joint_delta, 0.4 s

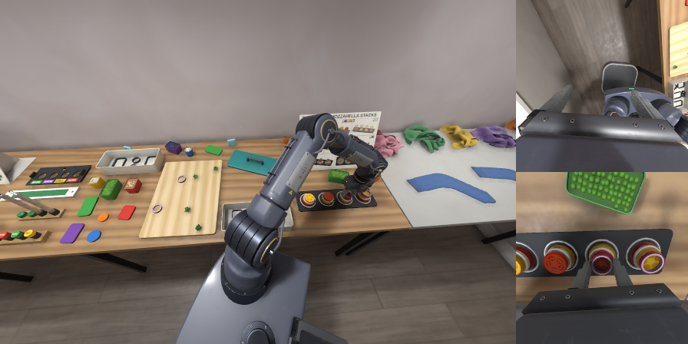R joints 111 47 -33 72 44 59 -91, -265 -615 819, 0 1 -100, -89 -46 0, 40. L joints 68 -13 66 81 -8 103 -5, 333 270 1249, 0 0 -100, 0 -100 0, 110. Torso joints 517. Base. Head -70 52. Camera -5 -72 1523, 21 -58 -79, -94 -34 0

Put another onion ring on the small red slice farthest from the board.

R498499500502500497500515 B500500500 E501500
